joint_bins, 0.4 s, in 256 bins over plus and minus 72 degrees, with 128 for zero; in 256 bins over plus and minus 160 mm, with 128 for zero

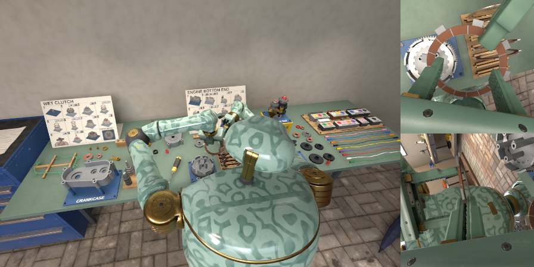R joints 75 16 -48 62 -107 137 139, 478 -39 215, -66 67 -35, 25 -25 -93, 2. L joints 104 23 -81 114 116 -101 99, 440 -1 214, 24 -25 -94, -43 -90 13, 63. Torso joints 303. Base. Camera -191 174 865, 74 -12 -67, -17 -99 -1

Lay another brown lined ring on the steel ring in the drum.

128 128 128 128 128 128 128 0 127 127 127 127 126 129 128 202 128 128 128 128
